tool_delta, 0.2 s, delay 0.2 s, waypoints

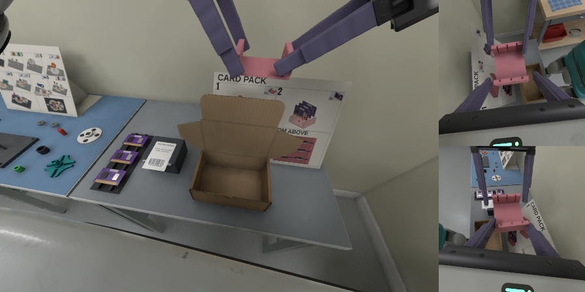R 130 108 301, -64 69 34, 46 0 89, 83. L 40 112 320, 52 85 -11, -20 0 -98, 108. Base. Camera 485, 0 78 63, 100 0 0

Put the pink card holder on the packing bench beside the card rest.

R500501499500500500489 L500500500500500500466 B500500500
